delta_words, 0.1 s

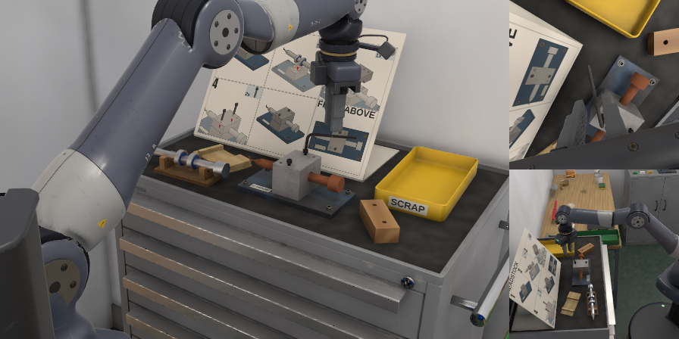R 151 393 1075, 1 100 2, 23 2 -97, 22. Base. Camera 526, 1 42 91, 100 -2 0

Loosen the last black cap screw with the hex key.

R right 2 down 3 near 1 tipnear 1 cw 2 tipleft 3
